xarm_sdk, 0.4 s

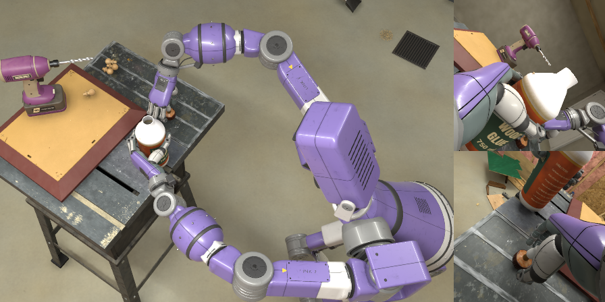R 532 -458 914, -7 -7 -100, 61 78 -10, 51, tips 15 15 125, 21 81 125, 4 82 125, -12 82 122. L 591 -315 1020, -40 -92 0, -92 40 0, 68, tips 15 -3 125, 20 -85 125, 3 -85 125, -13 -86 121. Camera 566 495 2325, -11 -48 -87, -98 19 2
right.set_servo_cartesian([532.5, -458.5, 913.8, -174.5, -0.8, 141.9])
right.set_gripper_position(453)
right.move_thumb(15.1, 15.0, 124.6)
right.move_index(21.0, 80.5, 125.1)
right.move_middle(4.1, 81.9, 125.4)
right.move_ring(-12.4, 82.4, 121.7)
left.set_servo_cartesian([590.6, -315.2, 1019.9, 130.4, -89.7, -63.7])
left.set_gripper_position(598)
left.move_thumb(14.8, -2.6, 125.3)
left.move_index(19.8, -85.3, 125.0)
left.move_middle(3.2, -85.0, 125.4)
left.move_ring(-13.3, -86.3, 121.5)

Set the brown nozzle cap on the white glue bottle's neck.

right.set_servo_cartesian([531.4, -459.2, 893.6, -174.7, -0.7, 141.9])
right.set_gripper_position(479)
right.move_thumb(15.1, 12.2, 124.6)
right.move_index(21.0, 81.2, 124.6)
right.move_middle(4.1, 81.5, 125.3)
right.move_ring(-12.4, 82.1, 121.7)
left.set_servo_cartesian([590.3, -314.7, 1021.1, 145.0, -89.6, -78.3])
left.set_gripper_position(464)
left.move_thumb(16.7, -44.2, 121.6)
left.move_index(19.9, -56.8, 120.2)
left.move_middle(4.0, -69.4, 121.6)
left.move_ring(-12.7, -76.4, 120.5)
